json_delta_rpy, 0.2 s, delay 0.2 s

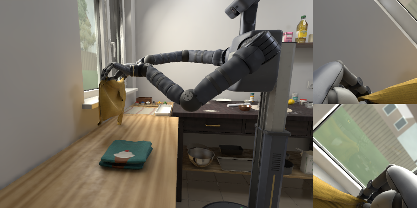R 773 -245 1179, 51 -19 -84, 86 3 51, 0, tips 15 40 125, 21 53 126, 2 48 126, -13 47 122, -28 49 109. L 758 114 1180, 74 25 -63, -60 -18 -78, 0, tips 15 -38 124, 21 -50 126, 5 -49 126, -13 -47 122, -28 -49 109. Base. Camera 378 980 1206, 13 -98 -17, -99 -13 0

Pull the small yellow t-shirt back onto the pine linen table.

{"right": {"position": {"x": 11.9, "y": 0.4, "z": 6.0}, "rotation": {"roll": 0.1, "pitch": -0.6, "yaw": 0.0}}, "left": {"position": {"x": 12.7, "y": -0.5, "z": 6.0}, "rotation": {"roll": -0.1, "pitch": -0.3, "yaw": -0.1}}}
